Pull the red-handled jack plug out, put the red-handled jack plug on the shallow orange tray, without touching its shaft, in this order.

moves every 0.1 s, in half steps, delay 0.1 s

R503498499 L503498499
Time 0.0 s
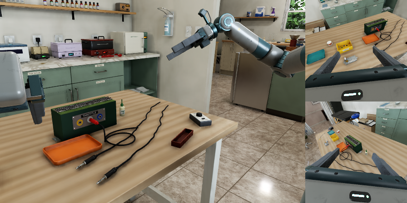C519 R516527488416548475492533594128e647537501 L437536324462556573588497548128e498566238

R490502491501504498500
R472506475502508492500
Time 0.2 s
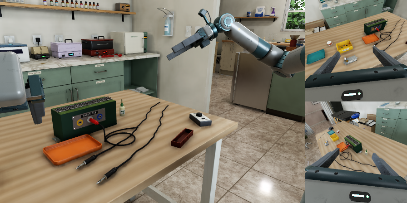C519 R516527488416548475492534594128e647537501 L437536324462556573588497548128e498566238

R445518454504516487500
R420528433504522480500
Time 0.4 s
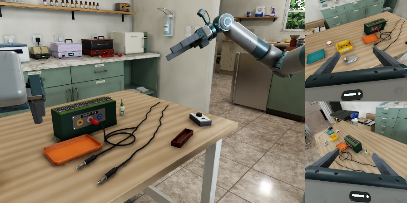C519 R514528486416550477494533594128e646537502 L438536324462556573588497548128e498566238

R404538418505528476500
R396544411506532475500
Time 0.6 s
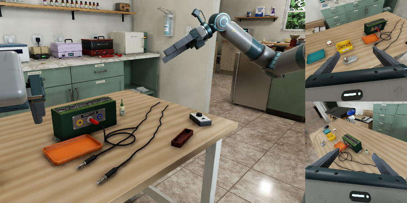C519 R508531481418554483502532595128e638538502 L437536324462556573588497548128e498566238

R396548409508534473500
R399552408508534473500
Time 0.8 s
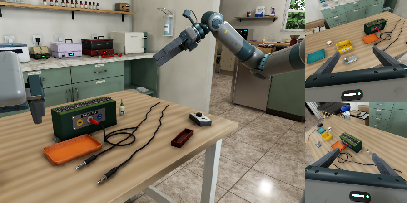C519 R499535475421560490512531594128e625539503 L437536324462556573588497548128e498566238

R401554408508534473500
R403558409506534473476 L503498499
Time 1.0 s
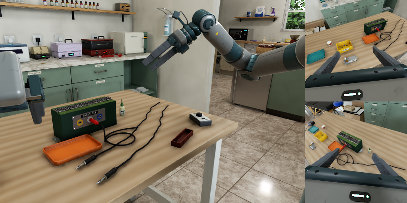C519 R491539468425566498522528594128e609541501 L437536324462556573588497548128e498566238

R404562410506534473500
R404566410506534473464
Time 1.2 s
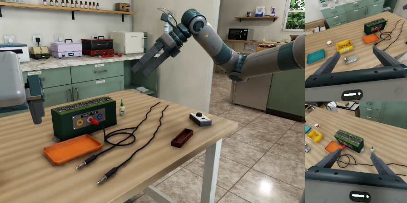C519 R484544461430572506532524591104e594541497 L437536324462556573588497548128e498566238

R406568410508532473500e334480413
R408572413508532473477e348450417
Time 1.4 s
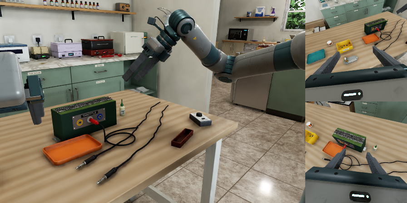C519 R476549454437576513542520588081e580541491 L437536324462556573588497548128e498566238

R410576418508532473500e358434416
R411580422506534473477e367430410
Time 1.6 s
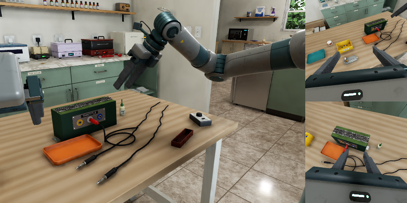C519 R468555448444581519551515585057e568539484 L437536324462556573588497548128e498566238

R417582430506532473500e376448399
R424580441505528476500e392452402
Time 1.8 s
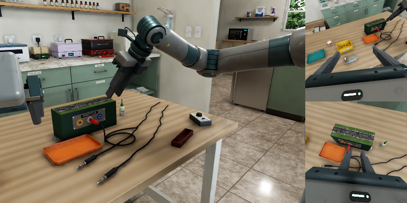C519 R461561442452584526559509580034e557534478 L437536324462556573588497548128e498566238

R438574458504522480500e418470414
R453564477504516489500e446484437
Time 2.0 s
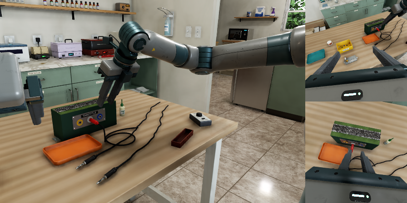C519 R455567437460587530565503576034e548530470 L437536324462556573588497548128e498566238

R469548491
hold
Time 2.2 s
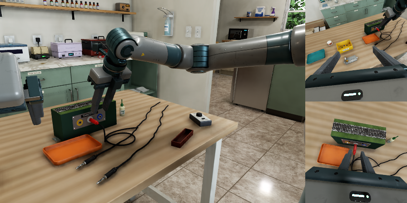C519 R451572435465588533569500573034e543528465 L437536324462556573588497548128e498566238

hold
hold
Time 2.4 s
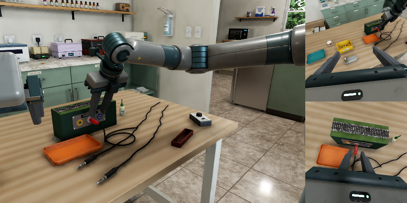C519 R450574435466588534570500572034e541528463 L437536324462556573588497548128e498566238

hold
hold
hold
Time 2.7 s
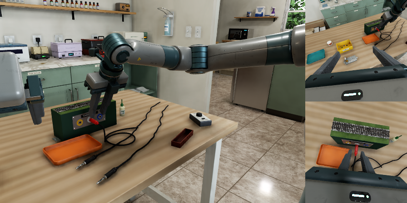C519 R450575435465588534569500572034e541528462 L437536324462556573588497548128e498566238

hold
R504496501
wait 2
R498514508498500499500
R491530516
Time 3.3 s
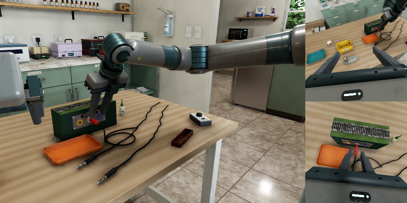C519 R450575435465588533569500572034e541528463 L437536324462556573588497548128e498566238

R485546521
R483550522
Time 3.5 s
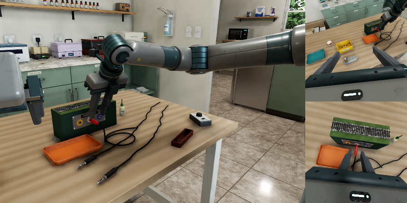C519 R449576436466588533569500572034e541529463 L437536324462556573588497548128e498566238

R486544517500500500500
R490532514
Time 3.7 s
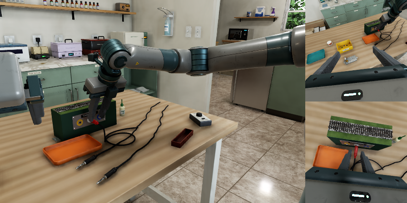C519 R448580438466588533569500572034e542531462 L437536324462556573588497548128e498566238

R496518507
hold
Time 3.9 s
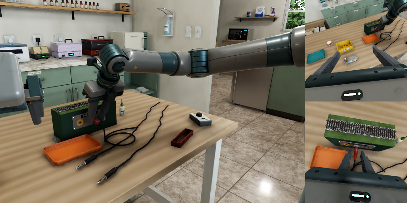C519 R447583439466588533570500572034e542532462 L437536324462556573588497548128e498566238

hold
R502500501500500500466
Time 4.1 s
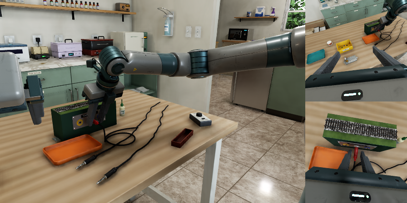C519 R446585439466588533569500572034e542532462 L437536324462556573588497548128e498566238

hold
hold
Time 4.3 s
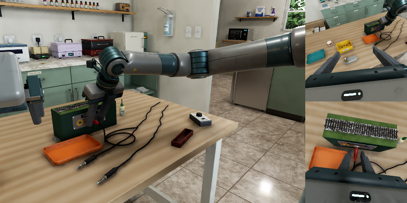C519 R446585439466588533569500572026e542532461 L437536324462556573588497548128e498566238

hold
hold
hold
